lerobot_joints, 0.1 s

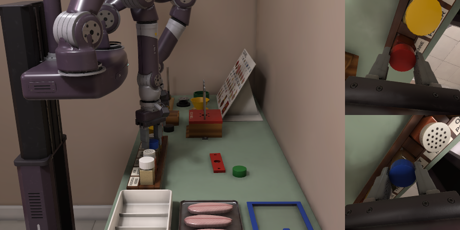R joints -52 29 66 85 -7 0 -79, 224 18 105, -1 -1 -100, -68 -73 1, 46. L joints 15 53 36 124 0 -32 86, 225 235 106, 0 0 -100, -98 -19 0, 46. Torso joints 889. Base. Camera 356 -1360 649, -4 95 -31, 100 3 -3
{"right_j1.pos": -51.6, "right_j2.pos": 29.5, "right_j3.pos": 66.4, "right_j4.pos": 84.6, "right_j5.pos": -6.7, "right_j6.pos": 0.1, "right_j7.pos": -78.8, "right_grip.pos": 49, "left_j1.pos": 15.1, "left_j2.pos": 52.8, "left_j3.pos": 35.9, "left_j4.pos": 123.6, "left_j5.pos": 0.2, "left_j6.pos": -32.3, "left_j7.pos": 85.9, "left_grip.pos": 49, "t1.pos": 889.1, "forward.pos": 0.0, "left.pos": 0.0, "turn_left.pos": 0.0}

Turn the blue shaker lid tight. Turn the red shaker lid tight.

{"right_j1.pos": -51.6, "right_j2.pos": 29.4, "right_j3.pos": 66.6, "right_j4.pos": 84.7, "right_j5.pos": 6.8, "right_j6.pos": -0.5, "right_j7.pos": -62.9, "right_grip.pos": 46, "left_j1.pos": 15.0, "left_j2.pos": 52.6, "left_j3.pos": 36.4, "left_j4.pos": 123.2, "left_j5.pos": 0.1, "left_j6.pos": -32.1, "left_j7.pos": 56.5, "left_grip.pos": 45, "t1.pos": 889.0, "forward.pos": 0.0, "left.pos": -0.1, "turn_left.pos": 0.0}
